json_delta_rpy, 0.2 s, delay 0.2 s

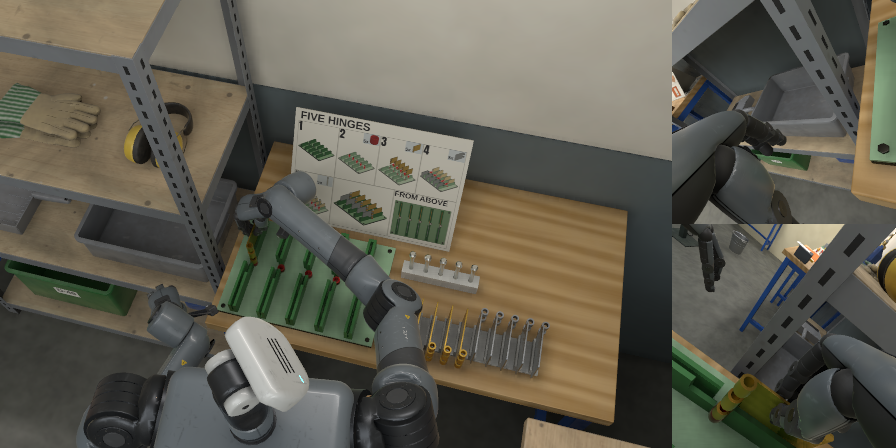R 602 151 94, -1 6 -100, 13 99 6, 0, tips 17 41 123, 24 54 125, 6 54 124, -14 43 57. L 385 295 56, 0 0 -100, -82 -57 0, 96, tips 17 13 122, 29 -106 123, 6 -107 125, -18 -107 121. Base. Camera -193 -179 1537, 50 8 -86, 11 -99 -3

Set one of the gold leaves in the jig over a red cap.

{"right": {"grip": 0.03, "thumb": {"thumb_x": -0.2, "thumb_y": -2.5, "thumb_z": 0.5}, "index": {"index_x": 0.1, "index_y": 2.6, "index_z": 0.3}, "middle": {"middle_x": 0.0, "middle_y": 2.6, "middle_z": 0.4}}}
